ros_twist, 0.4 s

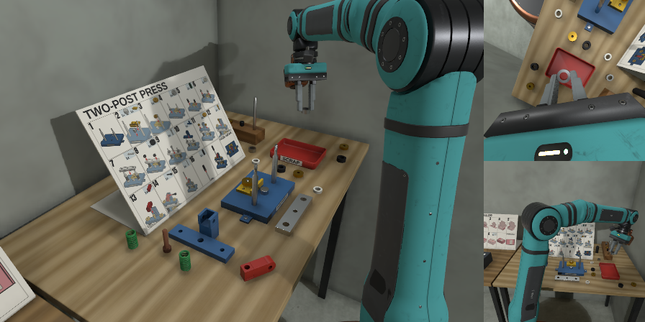R 288 -564 167, -13 31 -94, 92 39 0, 24. Camera 245 383 530, 20 -84 -51, -97 -24 1

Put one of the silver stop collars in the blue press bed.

twist: {linear: {x: 0.034, y: 0.141, z: 0.044}, angular: {x: 0.01, y: -0.01, z: -0.71}}
gripper: {position: 0.001}
